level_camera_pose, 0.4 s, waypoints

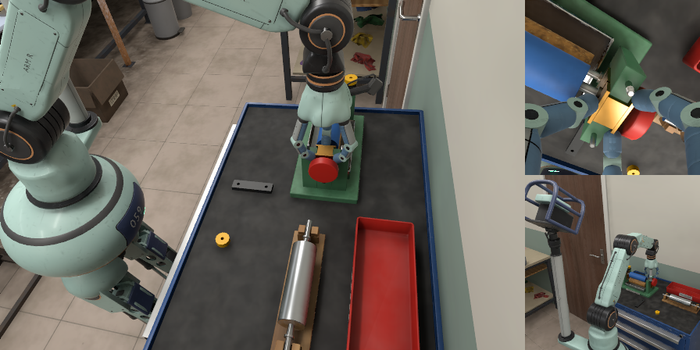R 60 488 498, 0 100 0, -23 0 -97, 36, tips 0 -23 146, 25 13 146, -23 13 146. Base. Camera 1572, -9 74 67, 99 12 0
R515622375500600500477500403036t500500500i500500500m500500500 B500500500

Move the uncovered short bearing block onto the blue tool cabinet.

R515613375500600500477500403021t500508497i488495496m512493496
